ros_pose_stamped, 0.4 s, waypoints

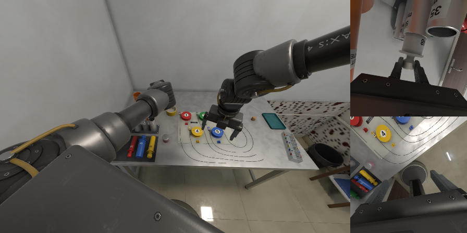R 457 -1 306, 0 0 -100, 0 -100 0, 110. L 470 515 187, -71 64 -29, -66 -75 -3, 29. Base. Camera 122 35 720, 60 29 -74, 44 -90 0
right_pose: {position: {x: 0.4572, y: -0.0013, z: 0.3063}, orientation: {x: 1.000, y: -0.002, z: -0.002, w: 0.001}}
right_gripper: {position: 0.1100}
left_pose: {position: {x: 0.4701, y: 0.5152, z: 0.1865}, orientation: {x: -0.755, y: 0.278, z: 0.552, w: 0.220}}
left_gripper: {position: 0.0288}
base: {forward: 0.0000, left: 0.0000, turn_left: 0.000}

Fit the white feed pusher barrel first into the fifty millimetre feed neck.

right_pose: {position: {x: 0.4571, y: -0.0014, z: 0.3063}, orientation: {x: 1.000, y: -0.002, z: -0.002, w: 0.001}}
left_pose: {position: {x: 0.4695, y: 0.5153, z: 0.1522}, orientation: {x: -0.756, y: 0.280, z: 0.550, w: 0.220}}
left_gripper: {position: 0.0000}
